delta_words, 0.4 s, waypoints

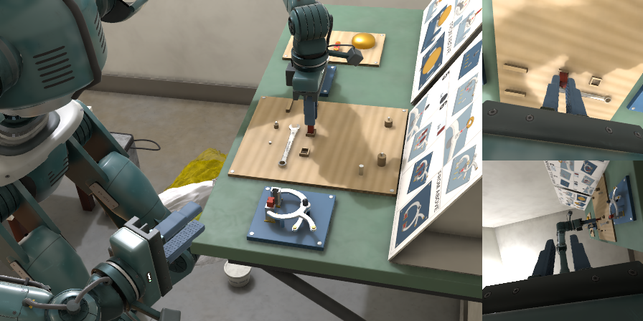R -116 647 662, 64 -1 77, 0 100 1, 25. L 79 808 1105, 0 100 -1, -26 -1 -97, 12. Base. Camera 1641, -5 64 77, 100 8 0

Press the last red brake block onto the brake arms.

R right 0 tipaway 0 L left 8 up 50 near 21 tipaway 0 close 12 B500500500
